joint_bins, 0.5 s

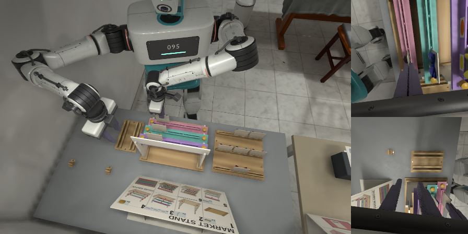R joints 110 57 -93 108 105 -100 -13, 420 -270 1071, -1 -1 -100, -90 43 0, 40. L joints 114 -6 -109 104 111 -65 -6, 295 -83 954, 0 1 -100, 96 -30 0, 1. Torso joints 390. Base. Camera 723 -49 1730, -47 4 -88, 12 99 -2

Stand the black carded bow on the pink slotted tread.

128 128 128 128 128 128 128 80 124 126 124 127 124 131 129 0 128 128 128 128
